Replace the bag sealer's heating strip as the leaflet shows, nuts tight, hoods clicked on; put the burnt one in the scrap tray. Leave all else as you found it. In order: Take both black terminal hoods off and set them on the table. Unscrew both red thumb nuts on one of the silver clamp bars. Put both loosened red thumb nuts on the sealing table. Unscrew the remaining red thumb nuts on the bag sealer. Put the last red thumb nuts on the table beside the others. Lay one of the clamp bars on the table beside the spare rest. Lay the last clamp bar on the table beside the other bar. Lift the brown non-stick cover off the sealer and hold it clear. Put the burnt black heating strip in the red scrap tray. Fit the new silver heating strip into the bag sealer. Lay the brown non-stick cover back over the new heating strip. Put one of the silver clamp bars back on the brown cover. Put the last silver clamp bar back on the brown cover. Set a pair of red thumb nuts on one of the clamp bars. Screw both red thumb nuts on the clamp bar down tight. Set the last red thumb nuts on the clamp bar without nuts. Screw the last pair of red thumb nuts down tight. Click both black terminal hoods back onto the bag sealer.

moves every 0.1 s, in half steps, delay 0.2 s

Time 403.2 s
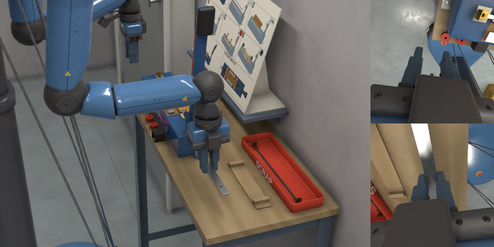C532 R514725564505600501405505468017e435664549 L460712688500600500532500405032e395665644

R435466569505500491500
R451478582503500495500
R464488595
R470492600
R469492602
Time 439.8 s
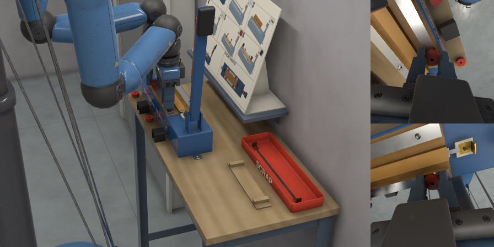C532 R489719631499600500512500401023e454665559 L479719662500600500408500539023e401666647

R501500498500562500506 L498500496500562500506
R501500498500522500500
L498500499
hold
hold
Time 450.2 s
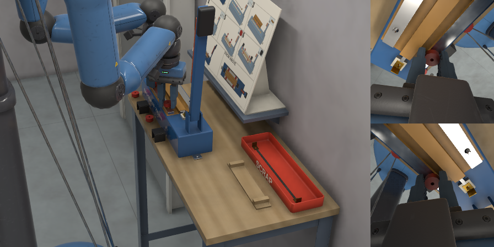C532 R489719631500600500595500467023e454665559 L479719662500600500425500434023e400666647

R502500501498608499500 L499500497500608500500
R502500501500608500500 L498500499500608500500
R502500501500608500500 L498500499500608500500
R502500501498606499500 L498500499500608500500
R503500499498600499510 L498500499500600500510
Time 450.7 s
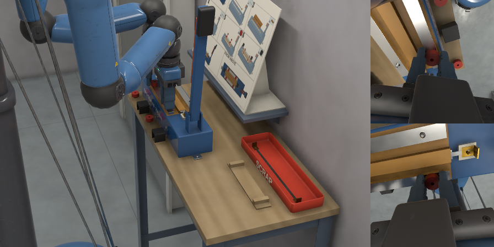C532 R489719631499600500522500402023e454665559 L479719662500600500404500530023e400666647

R501500498500564500506 L498500499500562500506
L498500499500522500500
R501500498498504499500
L498500499500502500500
hold
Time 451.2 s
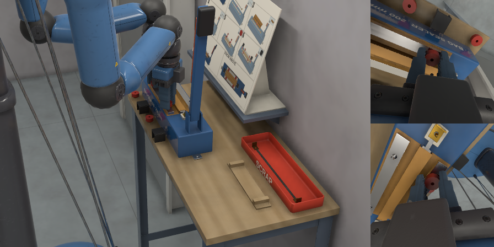C532 R489719631499600500456500410023e454665559 L479719662500600500444500583027e400666647

R500498500500496500500 L500500500500496500500
R500498500500472500500 L500500500500470500500
R500500500500444500500 L500500500500444500500
R500500500500432500500 L500498500500434500500
R500500500500436500500 L500498500500436500500
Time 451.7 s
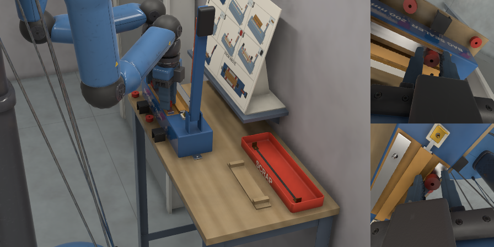C532 R489719631500600500459500409029e454665559 L479719661500600500441500581029e400666647

R500500500500462500500 L500500500500460500500
R500500500500486500500
hold
R500500500500500500484 L501498498500500500484
hold
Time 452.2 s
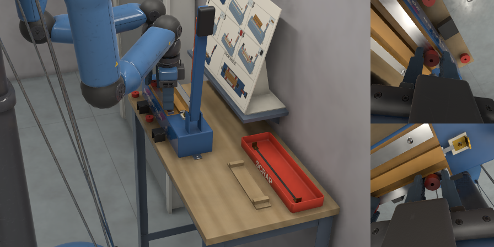C532 R489719631500600500507500400029e454665559 L479719661500600500410500544029e400666647

L500500500
hold
hold
hold
R498498499500504500500 L500500500500504500500
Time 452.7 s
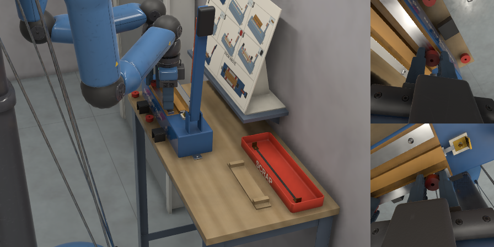C532 R489720631500600500507500400023e454665559 L479719661500600500410500544024e400666647

R498498499500524500500 L500500500500522500500
R498498499500544500500 L500500500500542500500
R498498499500552500500 L500500500500552500500
R498498499500554500500 L500500500500556500500
R500498500500556500500 L500500500500556500500
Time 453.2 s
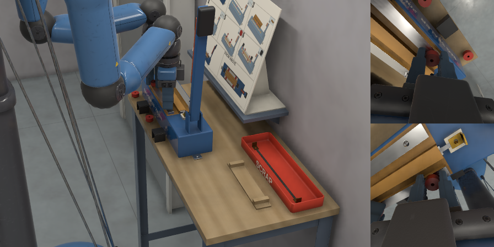C532 R489720631500600500491500400023e454665559 L479719661500600500418500557023e400666647

R500498500500552500500 L498500499500550500500
R500498500500534500500 L498500499500532500500
L500500500500514500500
hold
hold
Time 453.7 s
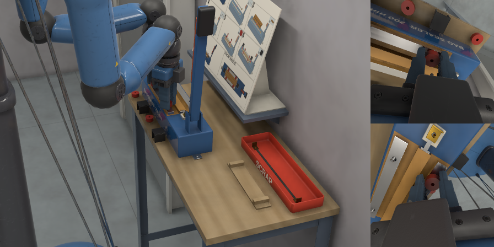C532 R489719631500600500451500413024e454665559 L479719661500600500449500586024e400666647

R500498500500502500510 L500500500500502500510
R500498500500502500507 L500500500500502500507
hold
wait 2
R500500500500500500500
R500498500 L500496500
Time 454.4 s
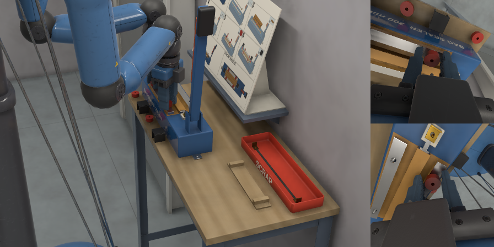C532 R489719631500600500449500414031e454665559 L479719661500600500451500587031e400666647

R498490499 L500478500
R498482499 L498462499500496500500
R500478500 L495472504500474500503
R499478502500498500503 L490490510500450500500
R494484506500490500500 L487498515500434500500
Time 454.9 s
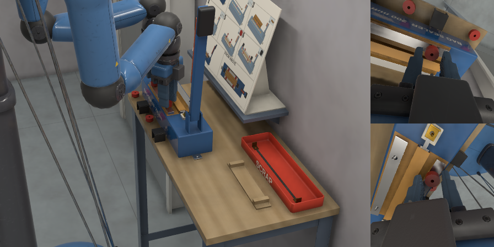C532 R489717631500600500449500414031e454665559 L479714661500600500448500585031e401666647

R490492510500482500500 L486500517500426500500
R487496511500478500500 L486500517500424500500
R484500512500474500500 L486500517502424501500
R483500513500470500500 L486500517502424501500
R482500515500468500500 L487500515500424500500
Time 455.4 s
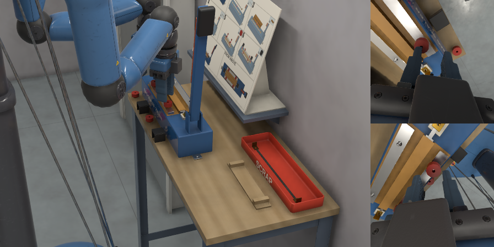C532 R487714633500600500462500408034e454665560 L475714666500600500407500536034e398666646

R481500517500468500500 L486500517500424500500
R481500517500468500500 L484500516500424500500
R481498517500466500500 L484500516500422500500
R480500519499466502500 L486498517500422500500
R481502517499466502500 L486498517500424500500
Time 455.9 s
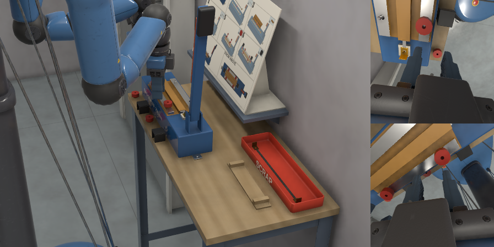C532 R482714637500600500492500400034e454665562 L471714670500600500407500464034e396666646

R479502516500466500500 L487500515500424500500
R482506515502470501500 L487500515500424500500
R486514513502474501500 L486500517500424500500
R491526508500482500500 L484500516499424502500
R493536505500490500500 L486500517499424502500
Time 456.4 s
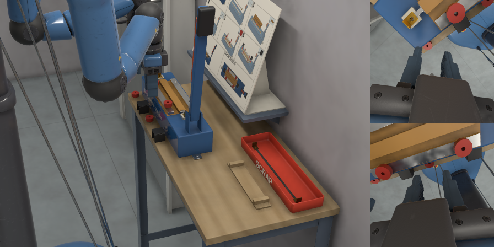C532 R477715641500600500520500402034e455665565 L467714674500600500448500414034e394665645

R495542504500494500500 L486500517502424501500
R496540502500494500500 L487508515502428501500
R497530501 L490540510500446500500
R498524499 L494572506500468500500
R500522500 L496572502500486500500
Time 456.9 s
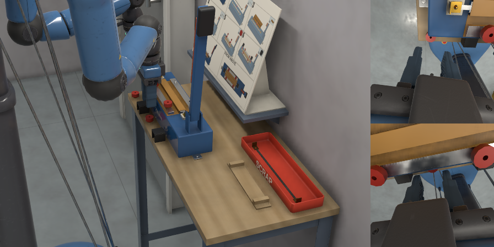C532 R475725643500600499532500405034e454664566 L463716679500600500522500403034e393665643

R500520500 L499554502
L500528500
R500502500
hold
hold
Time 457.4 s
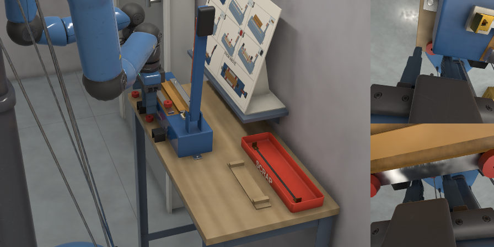C532 R475730643500600500531500405034e454664566 L463730680500600500532500405034e392665643

R500520500500504500500 L498520499500502500500
R498540499500508500500 L497540498500504500500
R499544497 L498542499
R500534500 L500534500
R500518500 L500520500
hold
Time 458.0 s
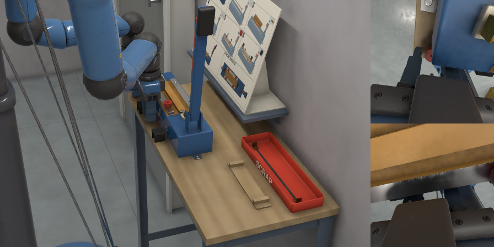C532 R475738643500600499528500404034e455664567 L462737680500600500530500405034e392665643

hold
R500500500500500500479 L500498500500502500479
R500500500
L500500500
hold
